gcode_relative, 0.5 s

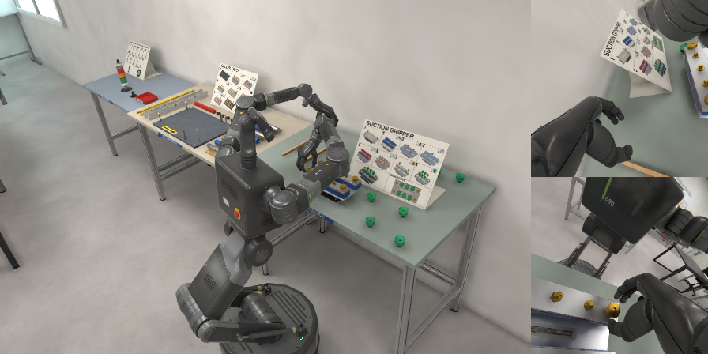R 395 120 960, 0 0 -100, -99 11 0, 37, tips 15 20 124, 24 72 125, 6 73 125, -10 41 66, -22 39 59. L 621 261 1042, 0 -1 -100, -70 71 -1, 47, tips 15 -16 124, 24 -77 125, 6 -77 125, -10 -41 66, -22 -40 59. Base. Camera -577 -1288 2066, 39 74 -55, 85 -52 -11

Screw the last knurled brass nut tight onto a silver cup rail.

T1 G91 G1 X0.3 Y-1.1 Z-4.6 A-0.1 B0.1 C0.6 S37.2
T2 G91 G1 X0.2 Y-0.6 Z0.1 A0.0 B0.0 C0.0 S46.7
